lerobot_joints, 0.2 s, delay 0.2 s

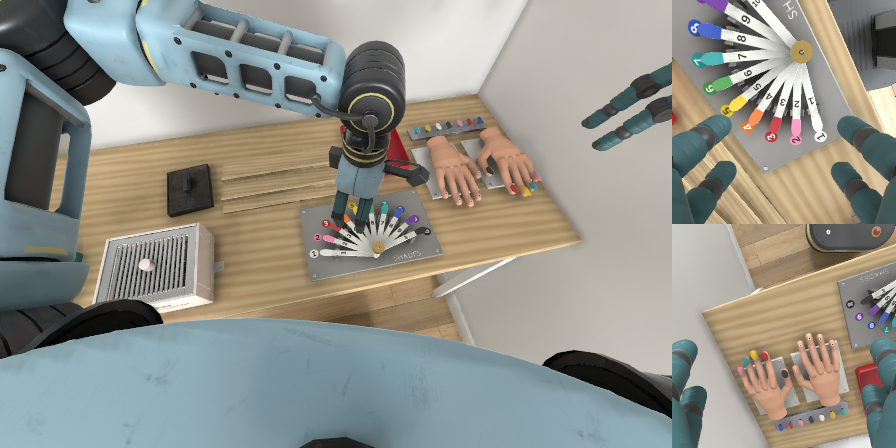R joints 3 132 11 108 -46 88 110, 384 -352 1163, 0 0 -100, 0 100 0, 112, tips 19 -66 131, 19 66 131, -19 66 131, -19 -66 131. L joints 108 18 -101 112 -76 79 -103, 355 -8 991, 0 -1 -100, -97 23 0, 70, tips 19 43 131, 19 -43 131, -19 -43 131, -19 43 131. Torso joints 698. Base. Head 6 63. Camera 116 5 1378, 45 5 -89, 11 -99 0
{"right_j1.pos": 2.6, "right_j2.pos": 131.9, "right_j3.pos": 10.7, "right_j4.pos": 107.7, "right_j5.pos": -46.2, "right_j6.pos": 88.3, "right_j7.pos": 110.1, "right_grip.pos": 100, "right_thumb_x.pos": 18.6, "right_thumb_y.pos": -65.8, "right_thumb_z.pos": 131.2, "right_index_x.pos": 18.6, "right_index_y.pos": 65.7, "right_index_z.pos": 131.2, "right_middle_x.pos": -18.6, "right_middle_y.pos": 65.7, "right_middle_z.pos": 131.2, "right_ring_x.pos": -18.6, "right_ring_y.pos": -65.7, "right_ring_z.pos": 131.2, "left_j1.pos": 107.6, "left_j2.pos": 18.2, "left_j3.pos": -100.9, "left_j4.pos": 111.6, "left_j5.pos": -76.3, "left_j6.pos": 78.9, "left_j7.pos": -102.6, "left_grip.pos": 63, "left_thumb_x.pos": 18.5, "left_thumb_y.pos": 43.2, "left_thumb_z.pos": 130.8, "left_index_x.pos": 18.6, "left_index_y.pos": -43.0, "left_index_z.pos": 131.0, "left_middle_x.pos": -18.6, "left_middle_y.pos": -42.9, "left_middle_z.pos": 131.0, "left_ring_x.pos": -18.6, "left_ring_y.pos": 42.9, "left_ring_z.pos": 131.0, "t1.pos": 698.0, "forward.pos": 0.0, "left.pos": 0.0, "turn_left.pos": 0.0, "pan.pos": 6.1, "tilt.pos": 62.9}

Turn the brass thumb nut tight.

{"right_j1.pos": 2.7, "right_j2.pos": 131.8, "right_j3.pos": 10.6, "right_j4.pos": 107.7, "right_j5.pos": -46.3, "right_j6.pos": 88.3, "right_j7.pos": 110.1, "right_grip.pos": 100, "right_thumb_x.pos": 18.6, "right_thumb_y.pos": -65.8, "right_thumb_z.pos": 131.2, "right_index_x.pos": 18.6, "right_index_y.pos": 65.7, "right_index_z.pos": 131.2, "right_middle_x.pos": -18.6, "right_middle_y.pos": 65.7, "right_middle_z.pos": 131.2, "right_ring_x.pos": -18.6, "right_ring_y.pos": -65.7, "right_ring_z.pos": 131.2, "left_j1.pos": 111.7, "left_j2.pos": 30.0, "left_j3.pos": -103.3, "left_j4.pos": 112.9, "left_j5.pos": -73.5, "left_j6.pos": 81.1, "left_j7.pos": -75.6, "left_grip.pos": 63, "left_thumb_x.pos": 18.6, "left_thumb_y.pos": 43.8, "left_thumb_z.pos": 131.0, "left_index_x.pos": 18.6, "left_index_y.pos": -43.4, "left_index_z.pos": 130.9, "left_middle_x.pos": -18.6, "left_middle_y.pos": -42.3, "left_middle_z.pos": 131.1, "left_ring_x.pos": -18.6, "left_ring_y.pos": 42.3, "left_ring_z.pos": 131.1, "t1.pos": 697.9, "forward.pos": 0.0, "left.pos": 0.0, "turn_left.pos": 0.0, "pan.pos": 6.1, "tilt.pos": 62.9}
